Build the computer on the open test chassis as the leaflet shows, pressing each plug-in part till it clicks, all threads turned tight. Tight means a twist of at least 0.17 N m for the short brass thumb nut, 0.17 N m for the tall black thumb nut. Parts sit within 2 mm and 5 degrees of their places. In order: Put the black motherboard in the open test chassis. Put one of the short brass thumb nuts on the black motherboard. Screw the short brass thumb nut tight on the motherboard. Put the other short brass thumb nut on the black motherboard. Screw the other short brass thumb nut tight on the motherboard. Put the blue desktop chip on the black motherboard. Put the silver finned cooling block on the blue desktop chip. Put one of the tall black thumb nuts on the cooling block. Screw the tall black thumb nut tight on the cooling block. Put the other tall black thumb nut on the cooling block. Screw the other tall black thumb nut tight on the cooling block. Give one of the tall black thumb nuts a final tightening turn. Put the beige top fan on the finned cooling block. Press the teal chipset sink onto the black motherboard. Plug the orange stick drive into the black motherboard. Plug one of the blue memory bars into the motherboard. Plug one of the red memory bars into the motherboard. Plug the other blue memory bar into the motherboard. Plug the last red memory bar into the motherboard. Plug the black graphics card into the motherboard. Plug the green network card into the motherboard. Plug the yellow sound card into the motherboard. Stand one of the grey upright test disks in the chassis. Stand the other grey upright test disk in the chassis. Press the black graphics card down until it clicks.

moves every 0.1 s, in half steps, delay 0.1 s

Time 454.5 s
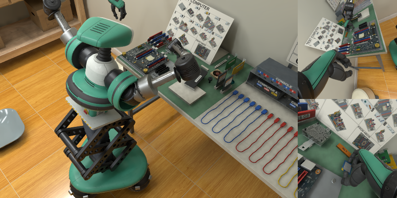C547 R548770581499600499577501564020t517522606i517570608m506544573r490540564l478539558e539693484 L448728646501600499406501534013t515467625i524439626m507439626r490459566l479461559e362683605

Rt501504499i501494498m500500497r500500497
Rt500504499m500500497r500500497l501501497
R498500501m500500497r500500497
Rm500500497l500500498
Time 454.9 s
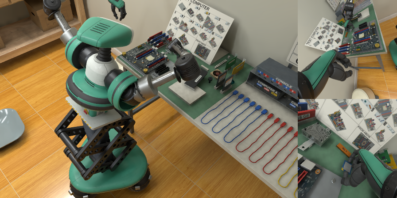C547 R548770581499600499577501564020t517522607i517570608m506544569r490540561l479540555e539693484 L448728646501600499406501534013t515467625i524439626m507439626r490459566l479461559e362683605

Rm500500497r500500497l500500498
R500496500
R498486501m500500497r500501497l500501498
R496468500
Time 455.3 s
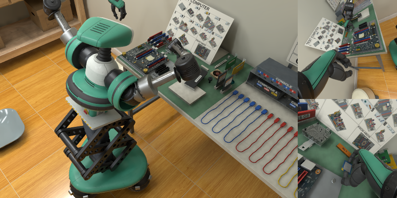C547 R547769581499600499577501564020t517522607i517570608m506544565r490541558l479540553e539693484 L448728646501600499406501534013t515467625i524439626m507439626r490459566l479461559e362684605

R492448501m500500497l500501498
R470444505
R438452511m500501498r499501499l500501499e480468514
R408470516e473464530
